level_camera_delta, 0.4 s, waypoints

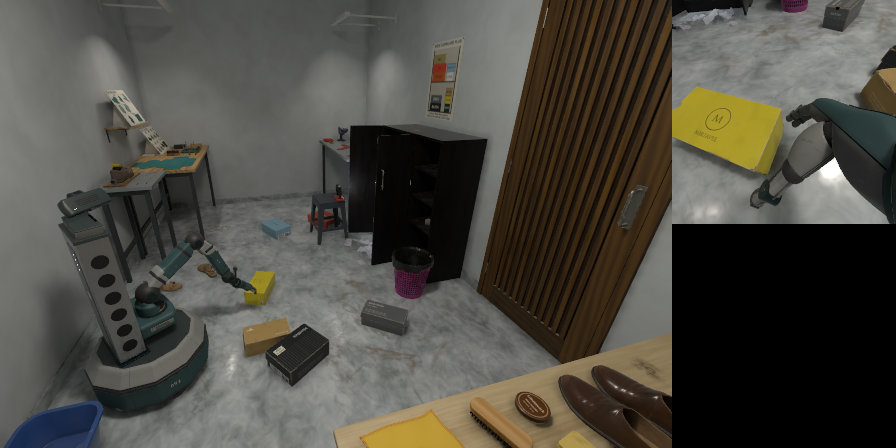R -624 1286 1773, -23 74 63, 93 35 -8, 96, tips 15 -19 120, 21 111 121, 4 112 122. Base. Camera 1460, 0 41 91, 100 0 0

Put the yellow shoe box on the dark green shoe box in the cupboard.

R505501514514527516500t500507503i500495502m500496502
